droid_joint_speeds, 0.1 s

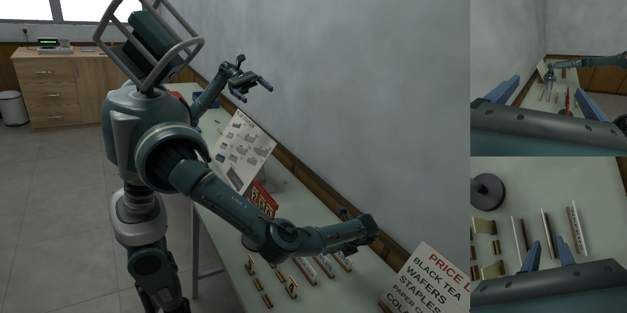R joints 55 48 -58 57 95 -79 -90, 536 -352 911, 2 44 -90, 100 -1 2, 32. L joints 47 32 -9 114 -78 75 -36, 443 97 1312, 19 -96 -18, -96 -15 -25, 110. Torso joints 496. Base. Camera -94 -852 1658, 38 78 -50, 91 -40 7

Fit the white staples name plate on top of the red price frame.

[-0.07, -0.09, -0.01, -0.14, -0.02, 0.05, -0.18, 0.71, 0.00, 0.00, 0.00, -0.01, 0.00, 0.00, 0.00, 0.00, -0.001, 0.000, 0.000, 0.00]
